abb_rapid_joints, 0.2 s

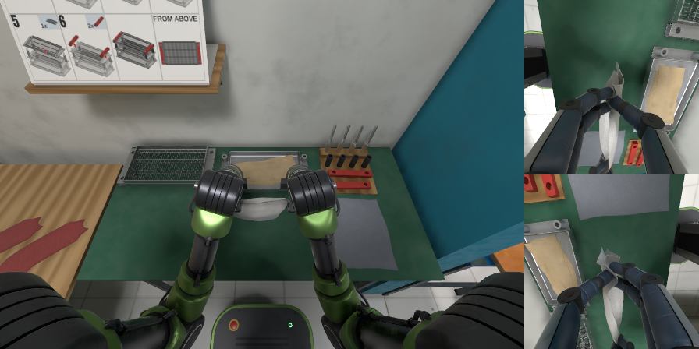R joints -28 1 143 -20 -101 -163, 420 -91 985, 11 0 -99, -99 0 -11, 0, tips 0 -6 146, 12 5 148, -12 5 147. L joints -30 2 142 -22 -101 -162, 420 77 986, 11 0 -99, 99 0 11, 0, tips 0 4 146, 12 -6 147, -12 -5 148. Torso joints 578. Base. Head 0 55. Camera 104 0 1573, 57 0 -82, 0 -100 0
T_ROB_R: MoveAbsJ [-28.1,0.9,142.9,-20.5,-100.6,-163.5], vmax, fine, tool0;
T_ROB_R: g_MoveTo 0.0;
T_ROB_R: Set_thumb [0.0,-5.6,146.0];
T_ROB_R: Set_index [11.5,5.3,147.6];
T_ROB_R: Set_middle [-11.5,5.3,147.2];
T_ROB_L: MoveAbsJ [-30.4,1.7,142.0,-21.7,-100.5,-162.4], vmax, fine, tool0;
T_ROB_L: g_MoveTo 0.0;
T_ROB_L: Set_thumb [0.0,4.2,146.1];
T_ROB_L: Set_index [11.5,-6.3,147.3];
T_ROB_L: Set_middle [-11.5,-5.4,148.1];
Set_torso [578.0];
Set_base [0.0,0.0,0.0];
Set_head [-0.1,54.9];

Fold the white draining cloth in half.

T_ROB_R: MoveAbsJ [-29.4,-0.5,144.3,-20.7,-102.7,-162.6], vmax, fine, tool0;
T_ROB_R: g_MoveTo 0.5;
T_ROB_R: Set_thumb [0.0,20.2,130.6];
T_ROB_R: Set_index [11.5,-15.6,135.9];
T_ROB_R: Set_middle [-11.5,-15.6,136.4];
T_ROB_L: MoveAbsJ [-31.4,0.0,143.5,-21.7,-102.4,-161.6], vmax, fine, tool0;
T_ROB_L: Set_thumb [0.0,-21.6,130.3];
T_ROB_L: Set_index [11.5,13.4,136.7];
T_ROB_L: Set_middle [-11.5,16.4,136.3];
Set_base [0.0,0.2,0.0];
